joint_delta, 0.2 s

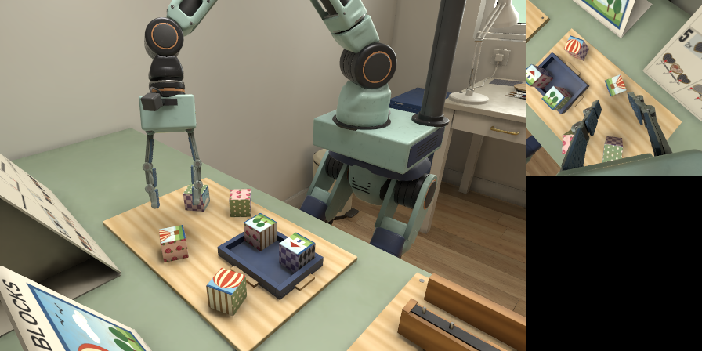R joints 33 31 21 102 13 40 -82, 564 -66 108, 23 27 -93, 83 -56 4, 61. Torso joints 303. Base. Camera 860 475 453, -62 -64 -46, -71 71 -2

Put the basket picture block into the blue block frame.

R465550499426473545503500 B500500500
